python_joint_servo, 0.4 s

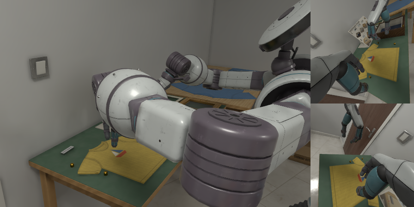R joints 107 30 -67 122 63 -82 40, 619 90 205, 1 0 -100, 70 72 1, 40, tips 22 28 153, 30 88 155, 6 88 154. L joints -7 102 41 118 106 -51 -11, 632 352 212, 0 0 -100, -72 69 0, 40, tips 22 -28 153, 30 -88 155, 6 -88 155. Torso joints 369. Base. Camera 125 997 637, 44 -83 -34, -88 -48 3
right.servo_j([1.870, 0.524, -1.161, 2.121, 1.091, -1.427, 0.698])
right.gripper.move(0.040)
right.move_thumb(0.022, 0.028, 0.153)
right.move_index(0.030, 0.088, 0.155)
right.move_middle(0.006, 0.088, 0.154)
left.servo_j([-0.114, 1.785, 0.711, 2.056, 1.848, -0.882, -0.193])
left.gripper.move(0.040)
left.move_thumb(0.022, -0.028, 0.153)
left.move_index(0.030, -0.088, 0.155)
left.move_middle(0.006, -0.088, 0.155)
torso.move(0.369)
base.move(0.000, 0.000, 0.000)

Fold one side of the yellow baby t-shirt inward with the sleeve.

right.servo_j([1.827, 0.558, -1.164, 2.122, 1.154, -1.343, 0.514])
left.servo_j([-0.276, 1.962, 0.792, 1.939, 2.036, -0.792, -0.417])
left.move_index(0.030, -0.088, 0.154)
left.move_middle(0.006, -0.088, 0.154)
